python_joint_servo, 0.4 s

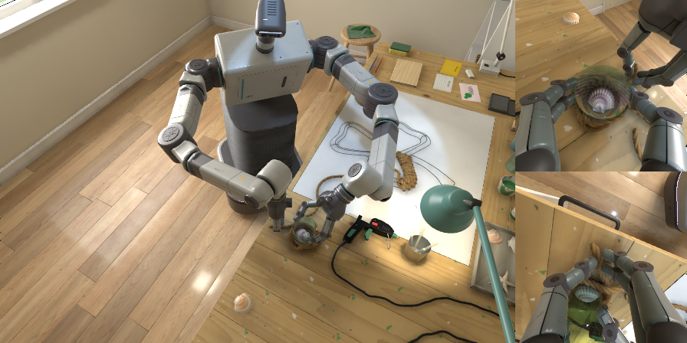R joints 109 26 -72 64 -101 98 56, 757 -129 26, 4 5 -100, -94 35 -2, 5, tips 0 -14 147, 12 9 148, -12 7 148. L joints 113 17 -92 51 -51 57 -149, 819 -63 62, 13 -72 -68, -99 -17 0, 66, tips 0 43 145, 12 -39 146, -12 -40 147. Torso joints 54. Camera 1262 -301 945, -62 14 -77, 26 96 -4
right.servo_j([1.908, 0.461, -1.260, 1.123, -1.758, 1.711, 0.985])
right.gripper.move(0.005)
right.move_thumb(0.000, -0.014, 0.147)
right.move_index(0.012, 0.009, 0.148)
right.move_middle(-0.012, 0.007, 0.148)
left.servo_j([1.970, 0.301, -1.597, 0.884, -0.892, 1.002, -2.608])
left.gripper.move(0.066)
left.move_thumb(0.000, 0.043, 0.145)
left.move_index(0.012, -0.039, 0.146)
left.move_middle(-0.012, -0.040, 0.147)
torso.move(0.054)

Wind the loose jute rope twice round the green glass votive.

right.servo_j([1.896, 0.468, -1.241, 1.073, -1.736, 1.643, 0.625])
right.gripper.move(0.000)
right.move_thumb(0.000, -0.005, 0.143)
right.move_index(0.012, 0.002, 0.145)
right.move_middle(-0.012, 0.000, 0.145)
left.gripper.move(0.051)
left.move_thumb(0.000, 0.026, 0.143)
left.move_index(0.012, -0.026, 0.145)
left.move_middle(-0.012, -0.026, 0.145)
